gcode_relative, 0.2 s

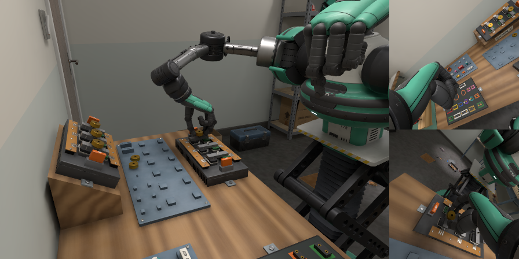R 429 -190 73, -1 2 -100, -100 4 1, 24, tips 15 27 124, 24 66 125, 7 66 125, -10 40 66, -21 39 59. L 432 243 305, 0 0 -100, -100 1 0, 0, tips 21 -44 81, 17 -48 125, 6 -43 74, -10 -40 66, -22 -38 60. Base. Camera 736 500 387, -36 -85 -38, -92 39 0

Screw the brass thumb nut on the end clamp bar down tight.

T1 G91 G1 X0.4 Y0.1 Z-0.3 A-0.1 B0.1 C13.3 S18.2
T1 M100 (thumb) 0.2 3.0 -0.5
T1 M100 (index) 0.0 -1.4 0.0
T1 M100 (middle) 0.0 -1.7 0.0
